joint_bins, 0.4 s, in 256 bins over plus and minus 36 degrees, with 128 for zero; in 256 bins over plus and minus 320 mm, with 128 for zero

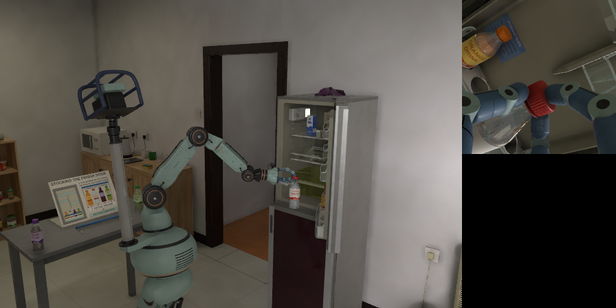R joints 122 37 101 24 -39 47, -471 -604 1184, -74 -66 -11, -61 60 52, 20, tips 0 -19 146, 13 7 146, -17 11 145. Torso joints 290. Base. Camera -1555 1153 1761, 64 -74 -21, -75 -66 0

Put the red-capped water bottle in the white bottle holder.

142 152 87 129 144 121 9 128 128 128 128 128 128 128 128 128 128 128 128 128
